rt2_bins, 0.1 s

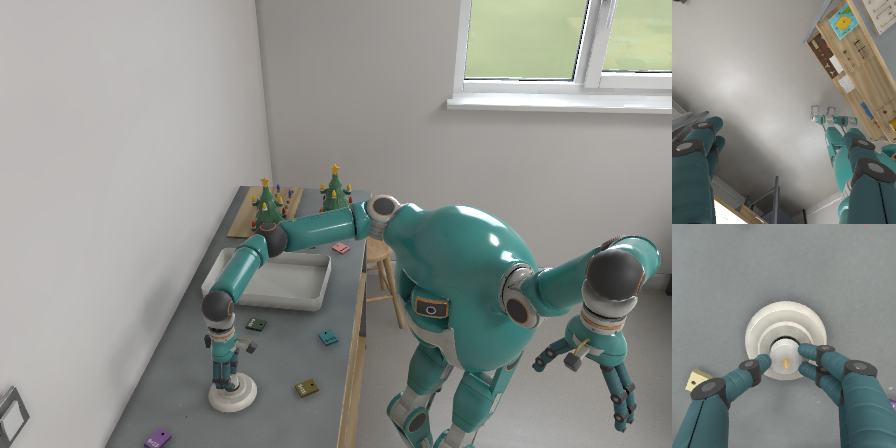R 618 -212 61, 0 -1 -100, 77 64 -1, 29, tips 0 -23 146, 12 23 146, -12 23 147. L 358 513 434, 0 0 -100, 0 -100 0, 126, tips 0 75 145, 12 -74 147, -12 -74 147. Base. Camera 1056 760 1180, -53 -65 -55, -76 65 -3

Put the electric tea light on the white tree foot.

0 128 128 126 128 128 128 227 128 128 128 128 128 128 128 128 128 128 128 128 128 128 128 0 128 128 128 128 128 128 128 128 128 128 128 128
